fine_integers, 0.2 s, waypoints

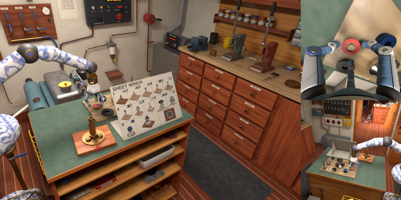R 674 -89 53, 1 0 -100, 98 -20 1, 63, tips 0 -40 147, 34 20 147, -34 20 147. Base. Camera 33 -1088 793, 65 54 -53, 66 -75 3
67446,-8905,5279,24254,19838,95,6318,0,-3982,14652,3421,1965,14681,-3415,1985,14677,0,0,0

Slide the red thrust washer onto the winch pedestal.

67475,-8966,5145,24299,19792,89,6371,0,-3940,14611,3400,1993,14621,-3383,1967,14616,19,3,-1
